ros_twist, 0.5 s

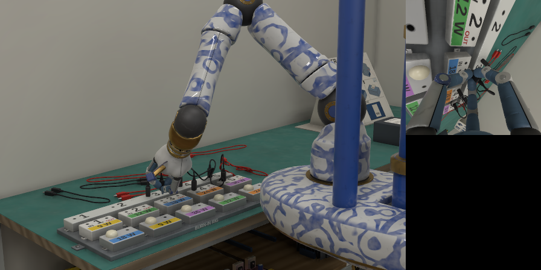R 404 267 85, 61 -16 -77, 74 -22 64, 6, tips 0 -10 145, 11 3 144, -11 3 144. Base. Camera -800 1243 599, 71 -66 -24, -68 -73 -2

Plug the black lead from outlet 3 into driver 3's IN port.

twist: {linear: {x: 0.007, y: 0.000, z: -0.014}, angular: {x: -0.03, y: -0.12, z: 0.00}}
gripper: {position: 0.009}
thumb: {thumb_x: 0.000, thumb_y: 0.000, thumb_z: 0.000}
index: {index_x: 0.000, index_y: 0.000, index_z: 0.000}
middle: {middle_x: 0.000, middle_y: 0.000, middle_z: 0.000}
cmd_vel: {linear: {x: 0.000, y: 0.000}, angular: {z: 0.000}}
